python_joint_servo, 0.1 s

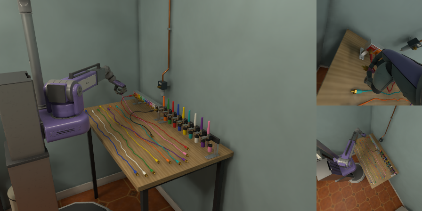R joints -49 86 150 -37 -81 77, 561 432 90, -3 -7 -100, 91 -42 0, 0, tips 17 38 104, 19 57 103, 7 32 71, -8 28 65, -17 31 57. Torso joints 693. Base. Camera -190 -1332 742, 49 79 -36, 85 -53 0
arm.servo_j([-0.862, 1.504, 0.150, -0.651, -1.408, 1.349])
arm.gripper.move(0.000)
arm.move_thumb(0.017, 0.038, 0.104)
arm.move_index(0.019, 0.057, 0.103)
arm.move_middle(0.007, 0.032, 0.071)
arm.move_ring(-0.008, 0.028, 0.065)
arm.move_little(-0.017, 0.031, 0.057)
torso.move(0.693)
base.move(0.000, 0.000, 0.000)

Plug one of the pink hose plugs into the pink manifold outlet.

arm.servo_j([-0.828, 1.570, 0.139, -0.635, -1.595, 1.462])
arm.move_thumb(0.022, 0.063, 0.084)
arm.move_index(0.025, 0.034, 0.084)
arm.move_ring(-0.008, 0.028, 0.063)
arm.move_little(-0.016, 0.030, 0.058)
